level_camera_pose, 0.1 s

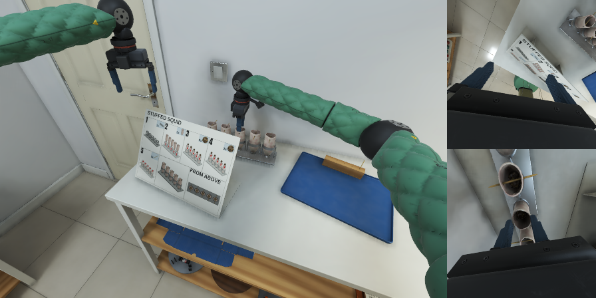R 79 494 768, 1 100 1, -34 1 -94, 37. L -297 267 653, 0 100 0, 100 0 0, 110. Base. Camera 641, 0 63 77, 100 0 0
R520623442501600501466501406037 L426567413500600500600500500110 B500500500

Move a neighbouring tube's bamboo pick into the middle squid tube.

R520623442500600501466501406037
